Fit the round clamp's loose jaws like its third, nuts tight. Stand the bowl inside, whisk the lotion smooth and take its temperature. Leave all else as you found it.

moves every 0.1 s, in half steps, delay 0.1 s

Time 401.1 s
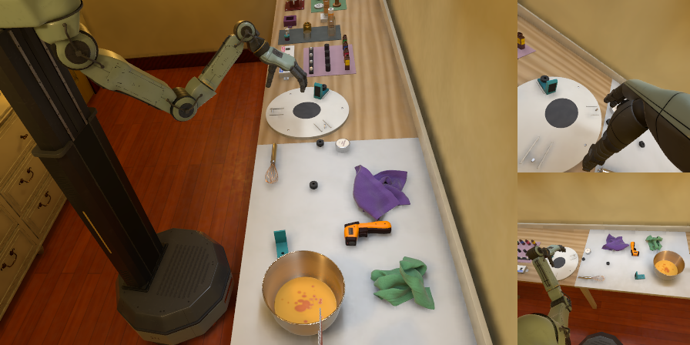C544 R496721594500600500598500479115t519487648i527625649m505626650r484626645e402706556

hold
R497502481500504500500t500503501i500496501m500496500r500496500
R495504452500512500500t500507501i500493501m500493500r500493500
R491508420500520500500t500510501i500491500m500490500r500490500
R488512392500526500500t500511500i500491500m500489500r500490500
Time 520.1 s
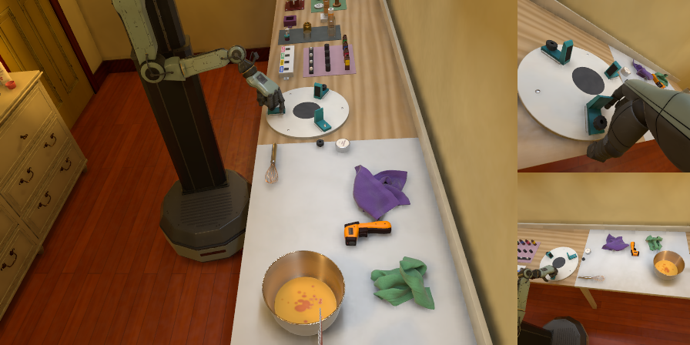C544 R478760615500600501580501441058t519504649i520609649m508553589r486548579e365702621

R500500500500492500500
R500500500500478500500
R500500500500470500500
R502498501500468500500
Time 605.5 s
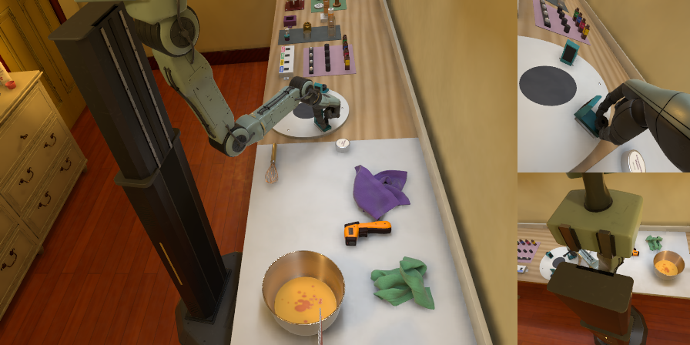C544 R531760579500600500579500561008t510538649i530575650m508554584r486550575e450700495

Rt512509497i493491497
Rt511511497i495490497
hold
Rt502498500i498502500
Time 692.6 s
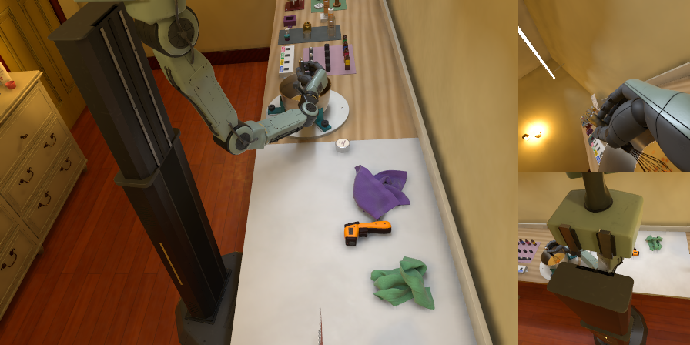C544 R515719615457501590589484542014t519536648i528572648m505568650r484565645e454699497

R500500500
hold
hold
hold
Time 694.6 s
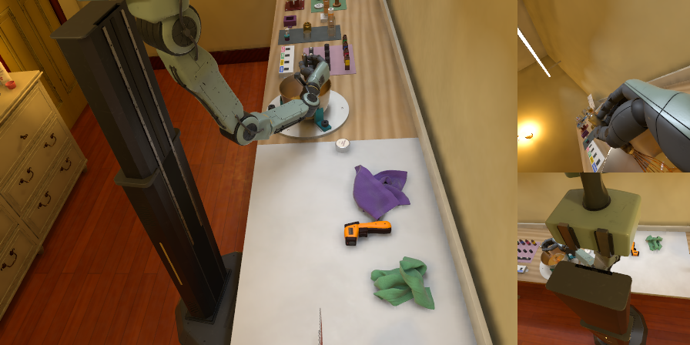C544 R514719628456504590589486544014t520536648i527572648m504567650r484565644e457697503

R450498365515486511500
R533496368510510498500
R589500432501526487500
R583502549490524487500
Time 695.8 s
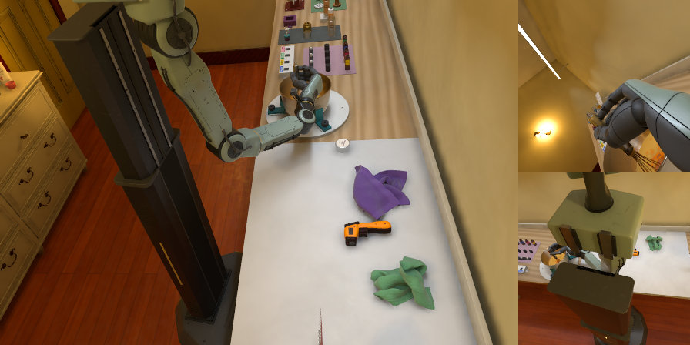C544 R518718605461500592591483538014t519536649i527572648m501566649r484564643e449701491

R556498612487516490500
R495500651487500499500
R430498576498480510500
R394500469510470517500
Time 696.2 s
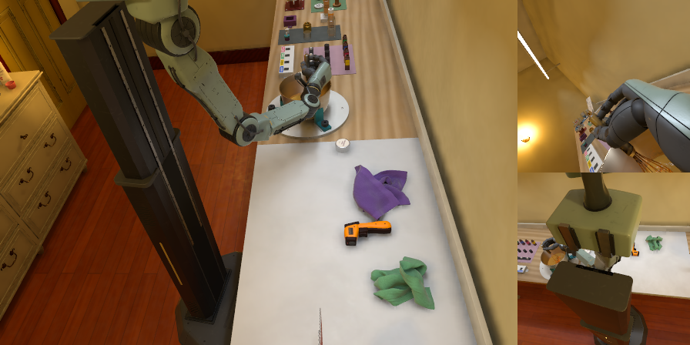C544 R516718627458504590589485542014t519536649i527572648m501566649r484564643e457697503

R442500383512484512500
R516494348513504501500
R571498422502520490500t498528490i499491497m505482490
R603502545490530483500
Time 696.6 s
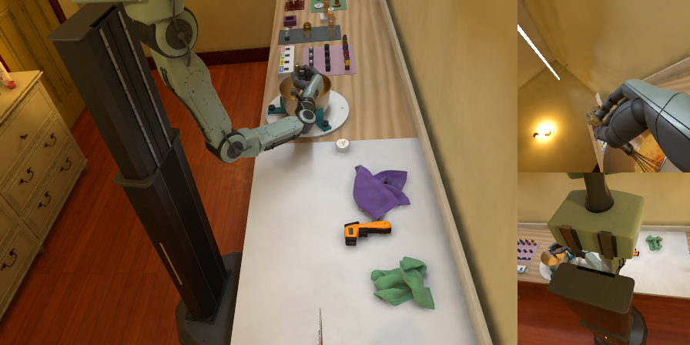C544 R515718604458498591590484541014t519536649i527572648m503566649r484565643e449701490

R556498627485516489500m504483491
R468502649488490503500m500485492
R417500564500478511500i500493498m498486493r500499500
R413496440511476514500
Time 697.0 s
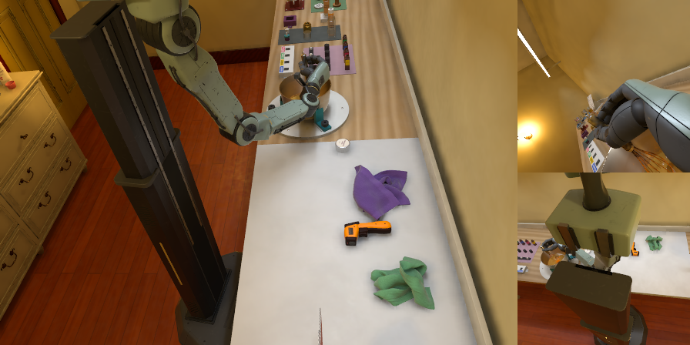C544 R514719628456504590589486544014t519536649i526570648m506568650r484566644e457697503

R448498370515484511500m500484492
R531496369512508498500
R588498429501524487500t499528490r501498499
R586500544490524487500
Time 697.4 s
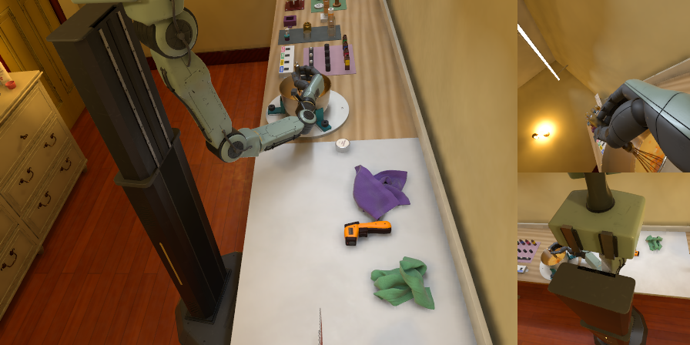C544 R519718605461500592591482538014t518536649i526571648m506567650r484565644e450700491

R557500630485518489500
R484498626489496500500
R408498576499474513500
R408500475508474517500
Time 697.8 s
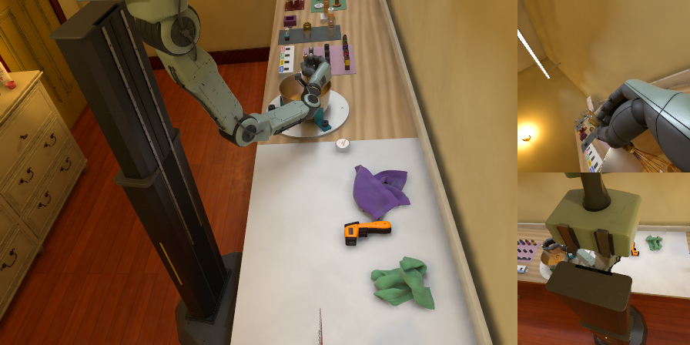C544 R511718626454502589588486546014t518536649i526571648m506567650r485565644e457697503

R450498380515486511500
R502500359512500503500
R573498423502520490500
R601498514492530483500t500528490
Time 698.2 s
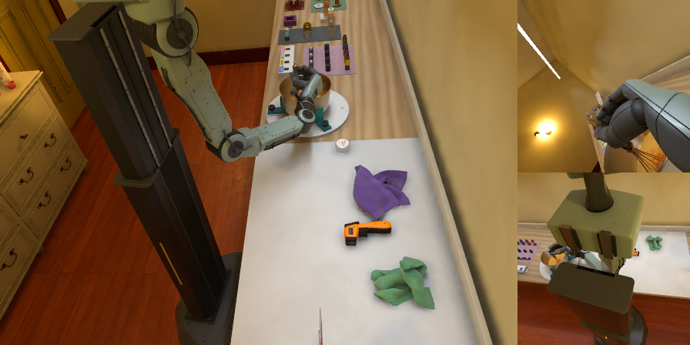C544 R515718605458498591590484542014t518536649i526571648m506567650r485565644e449701491

R559500609487516490500
R497500652487500499500
R432496582499482508500
R393498475510470517500
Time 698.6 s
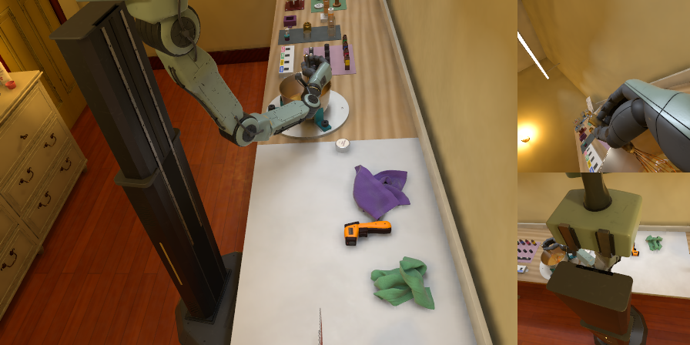C544 R516718627458504591589485542014t519536649i526571648m506567650r485565644e457697503

R440500387512482512500
R513496346513502501500
R569498417504520491500
R602500540490530483500
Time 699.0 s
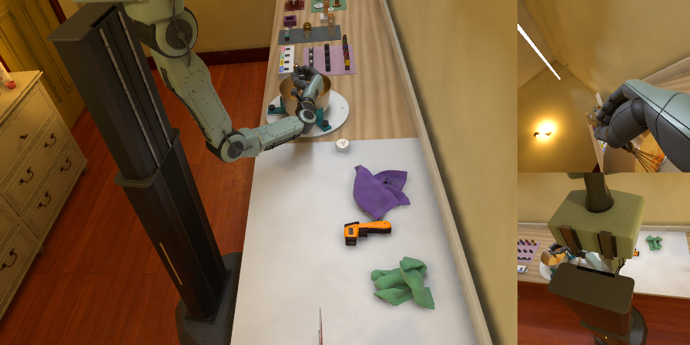C544 R515718603458498591590484541014t519536649i526571648m506567650r485565644e449701490

R559498626485516489500
R473500652488492502500
R418500567500478511500t501528490
R407498442511474516500
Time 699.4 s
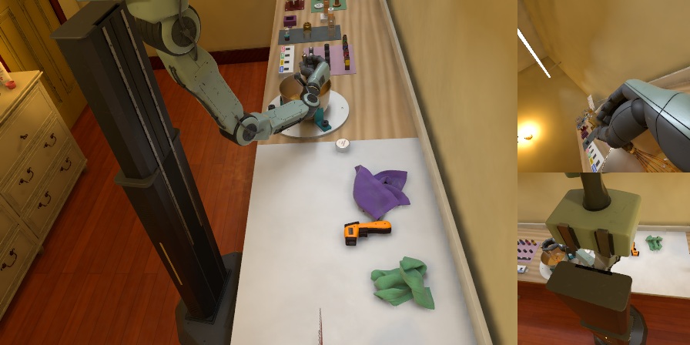C544 R514718628456504590589485544014t519536649i526571648m506567650r485565644e457697503

R448500368514486513500
R535496365510510498500
R586498433501524487500
R582500551490524487500
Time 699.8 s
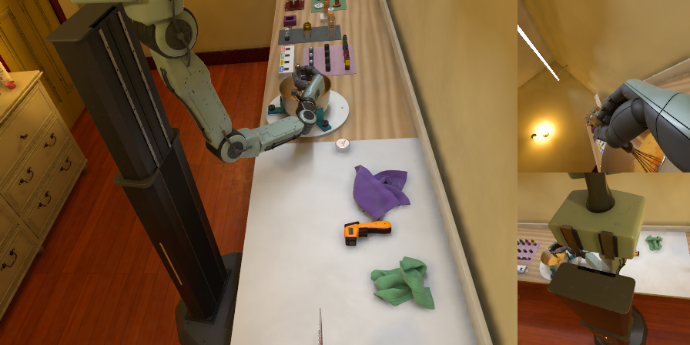C544 R519718605462500592591483538014t519536649i526571648m506567650r485565644e450700491

R555500633485516489500
R481498625491494500500
R408498571499474513500
R410500467507476514500
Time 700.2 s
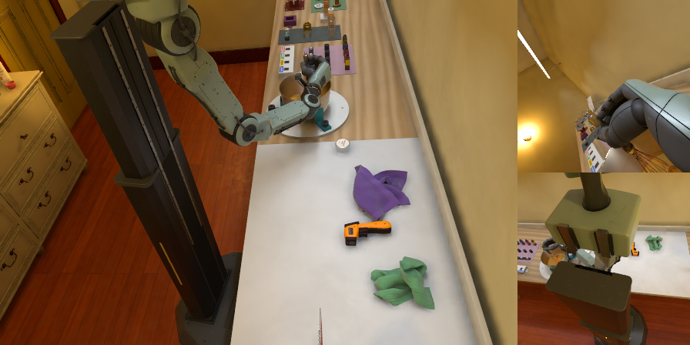C544 R514719627456504590589486544014t519536649i526571648m506567650r485565644e457697503

R450496375515486511500
R505500363512500503500
R578498427502522490500
R599498519492528483500
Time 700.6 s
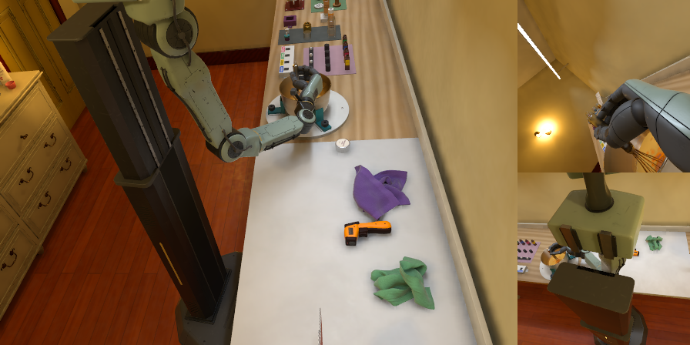C544 R515718605458498591590484541014t519536649i526571648m506567650r485565644e449701491

R557500610487516490500
R501500649487500499500
R433498580498482510500
R393498480508470517500
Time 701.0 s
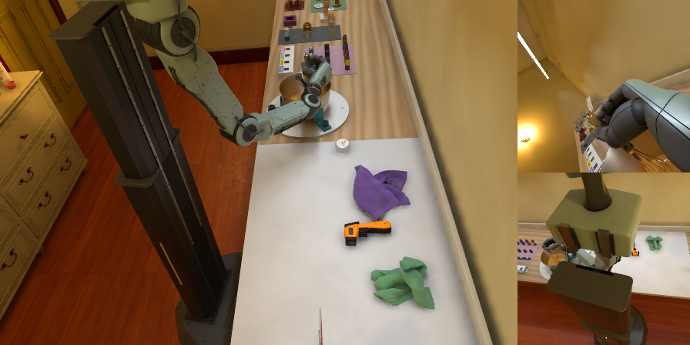C544 R516718627458504591589485542014t519536649i526571648m506567650r485565644e457697503

R437500390512482512500
R509496345514502502500
R566500413504520491500
R603500534490530483500
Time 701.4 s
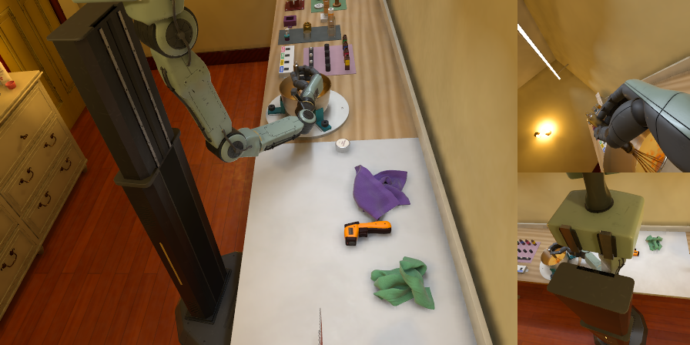C544 R514718604458498591590484541014t519536649i526571648m506567650r485565644e449701490

R562498623485516489500
R477500653488492502500
R423500571500480511500
R412498442511476514500
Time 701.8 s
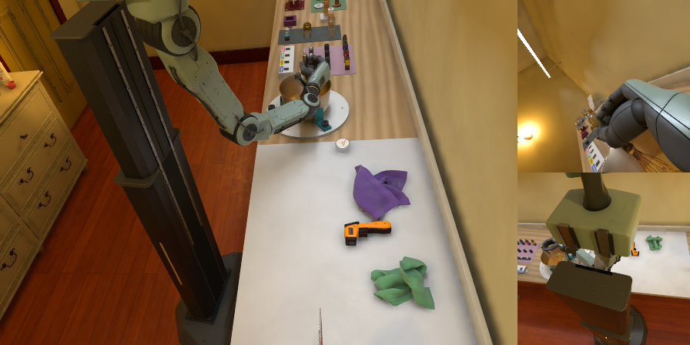C544 R515718628457504590589485543014t519536649i526571648m506567650r485565644e457697503

R433500394512482512500
R470496439508490508500
R494498489503496503500
R503504508
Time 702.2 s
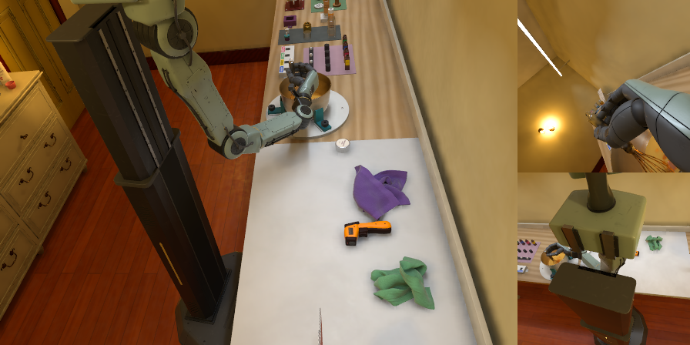C544 R506718613450496586586488550014t519536649i526571648m506567650r485565644e450700494

hold
hold
hold
R499496493
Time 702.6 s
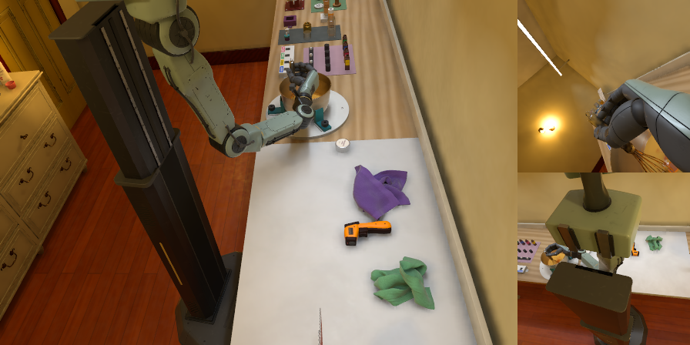C544 R506718613449496586586488550014t519536649i526571648m506567650r485565644e450700494

R499498497
hold
hold
hold
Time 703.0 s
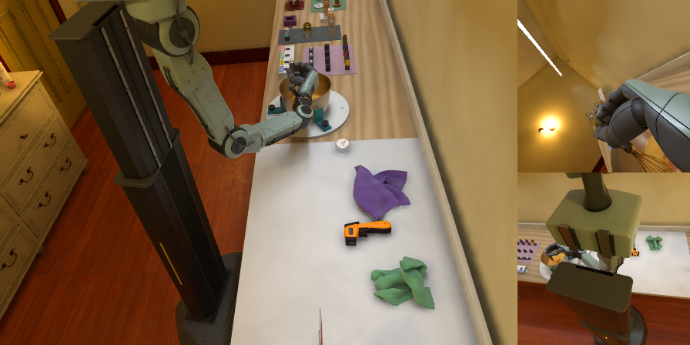C544 R506718613449496586586488550014t519536649i526571648m506567650r485565644e450700493

hold
hold
hold
hold
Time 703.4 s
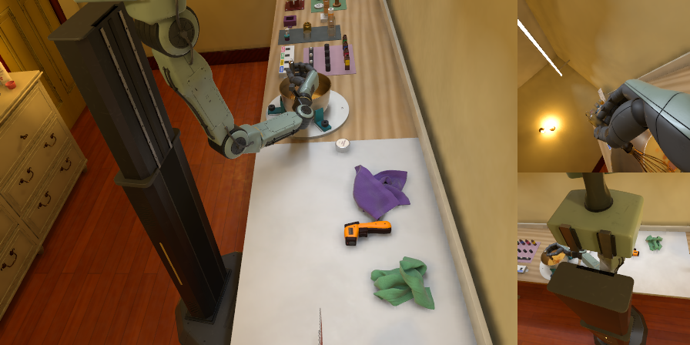C544 R506718613449496586586488550014t519536649i526571648m506567650r485565644e450700493

R543498447501514494500
R584498412501526487500
R585498491495526487500t502528490i501493497r499498499
R568498604486520487500
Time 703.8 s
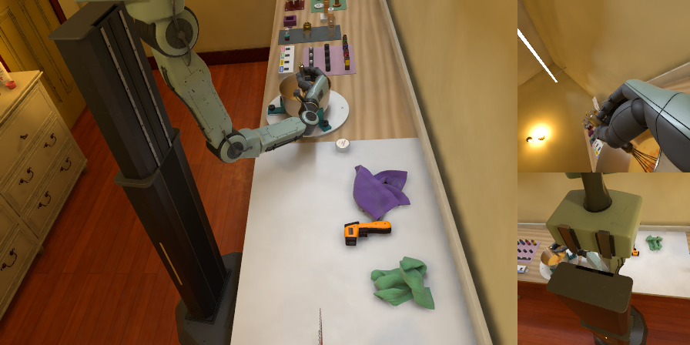C544 R519718605462500592591482538014t520536649i527571648m506567650r484565644e451700492

R509500639486502496500
R427502608496480509500
R403502512504474515500
R434496401512482512500
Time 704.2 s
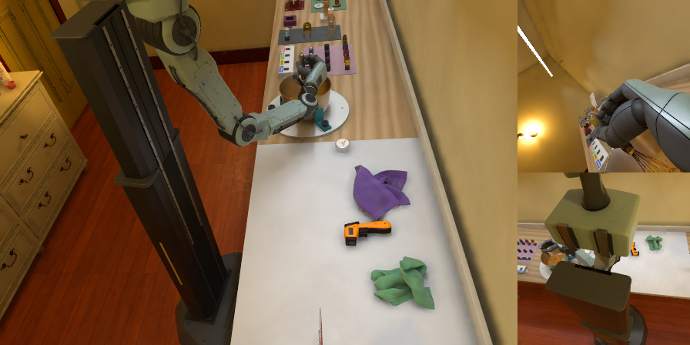C544 R511718625454502589588487546014t520536648i527572648m506567650r483564643e455698500

R480496351515494506500
R552498401505514493500
R602500486494530484500
R576500586489522486500t500528490
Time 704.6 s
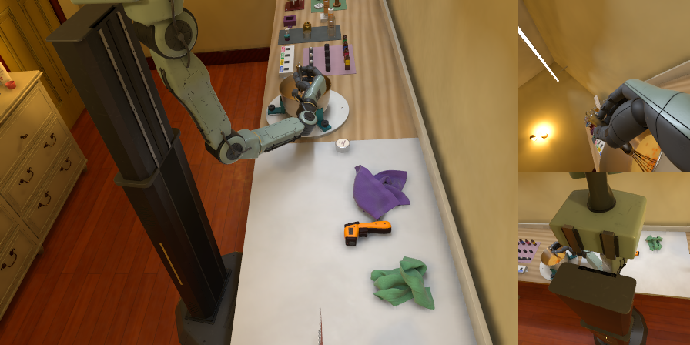C544 R519717605462500592591482538014t521536648i527572648m506567650r484564643e450700491

R521502653485506494500
R454498611493486506500
R393498515505470518500
R415500419513478516500
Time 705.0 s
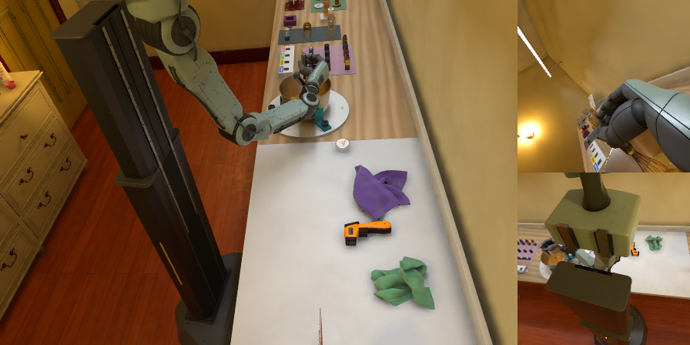C544 R511718624454502589588487546014t520536648i527572648m506567650r483564643e455698500

R485496360513496506500
R544498379509512495500
R591500485496526485500
R588500589487524485500t499528490
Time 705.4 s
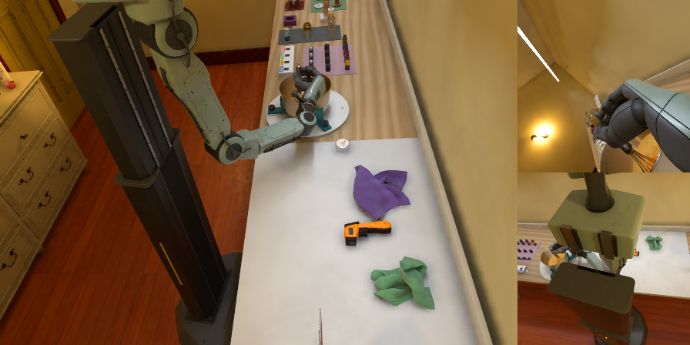C544 R518718605461500592591483538014t520536648i527572648m506567650r484564643e450700491

R513500650486502496500
R441502620492484508500
R409498499505476513500
R421498396514478513500
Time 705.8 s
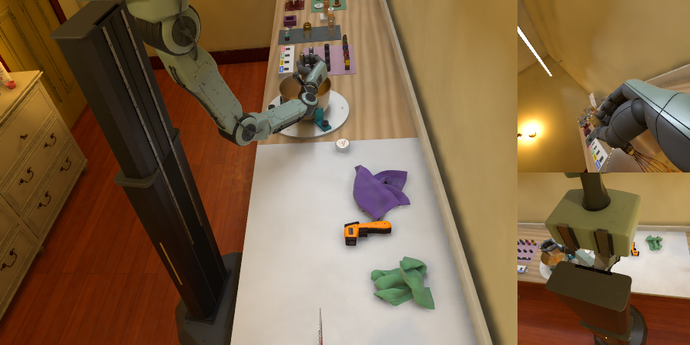C544 R511718624454502589588487546014t520536648i527572648m506567650r483564643e455698500

R498498359514500504500
R573496392506520492500
R590500509493524486500
R573502617484522487500
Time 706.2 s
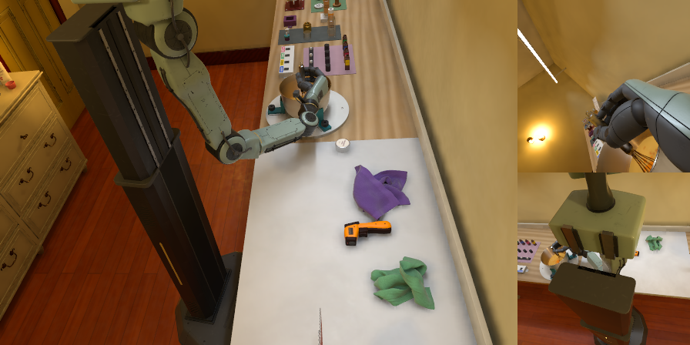C544 R520718605462501592591482538014t520536648i527572648m506567650r483564643e451700492

R503500639488502497500
R419498600497478512500
R403498501506474516500
R436498396512482512500
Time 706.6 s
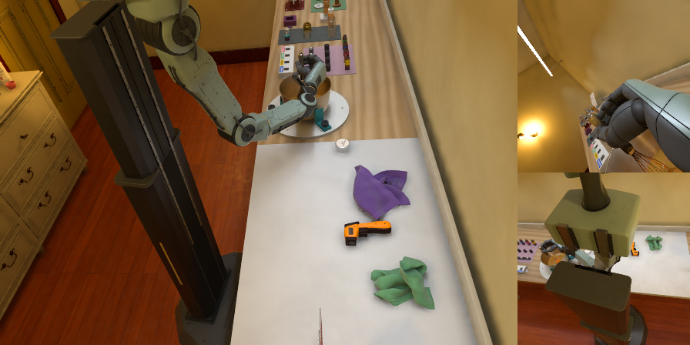C544 R510718624454501589588487546014t520536648i527572648m506567650r483564643e455698500

R485500358513494506500
R560498408506516492500
R602498490495530482500
R571500588488520488500
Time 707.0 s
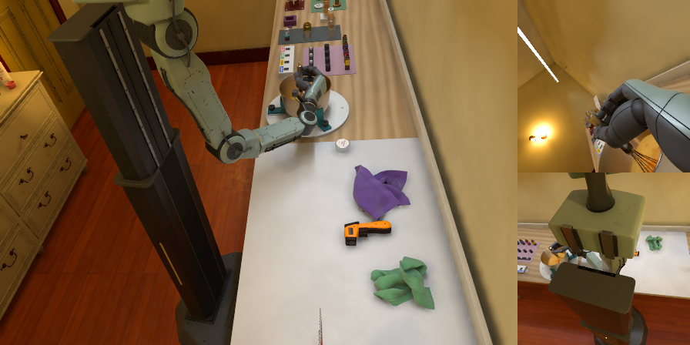C544 R522718608464502593591481536014t520536648i527572648m506567650r483564643e450700491

R517502651485506495500t498527490r501499500
R450498605493486506500
R394498513506470516500
R420500417513478515500
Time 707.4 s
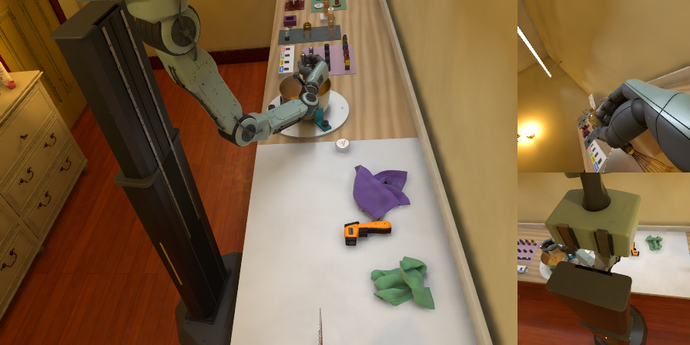C544 R511718624454502589588487546014t520536648i527572648m506567650r484564643e455698500

R487496355515496506500
R547498383506512496500
R595500493494528484500
R586500594487524484500
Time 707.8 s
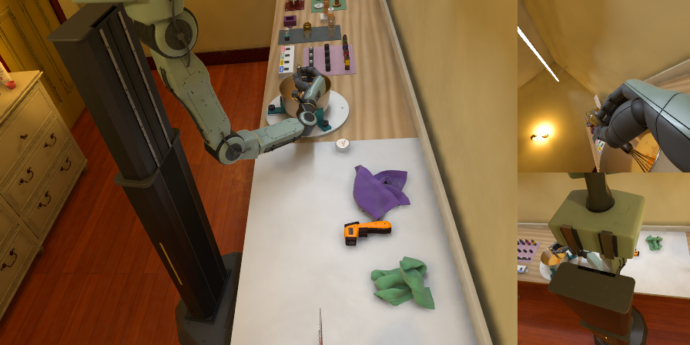C544 R521717608464502593591481536014t520536648i527572648m506567650r484564643e450700491

R508500652486502496500
R439500615494482508500
R406498492506474516500
R425498391513478515500
